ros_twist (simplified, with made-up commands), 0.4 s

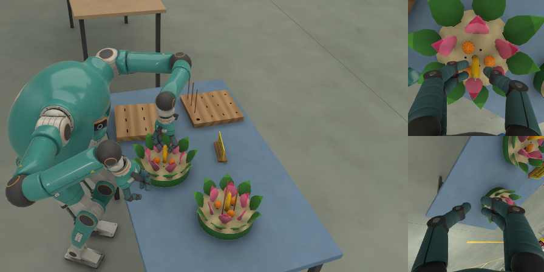R 462 -402 1011, 27 30 -91, 22 90 37, 17, tips 0 -18 146, 12 16 146, -12 17 146. L 437 -43 882, 1 1 -100, 94 -35 1, 26, tips 0 22 146, 12 -21 146, -12 -21 146. Base. Camera 783 -1255 2024, -12 75 -65, 97 22 8

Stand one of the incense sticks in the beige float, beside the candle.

right_twist: {linear: {x: 0.000, y: 0.000, z: 0.000}, angular: {x: 0.00, y: 0.00, z: 0.00}}
right_gripper: {position: 0.017}
right_thumb: {thumb_x: 0.000, thumb_y: 0.000, thumb_z: 0.000}
right_index: {index_x: 0.000, index_y: 0.000, index_z: 0.000}
right_middle: {middle_x: 0.000, middle_y: 0.000, middle_z: 0.000}
left_twist: {linear: {x: 0.000, y: 0.000, z: 0.063}, angular: {x: 0.00, y: 0.00, z: 0.00}}
left_gripper: {position: 0.026}
left_thumb: {thumb_x: 0.000, thumb_y: 0.000, thumb_z: 0.000}
left_index: {index_x: 0.000, index_y: 0.000, index_z: 0.000}
left_middle: {middle_x: 0.000, middle_y: 0.000, middle_z: 0.000}
cmd_vel: {linear: {x: 0.000, y: 0.000}, angular: {z: 0.000}}
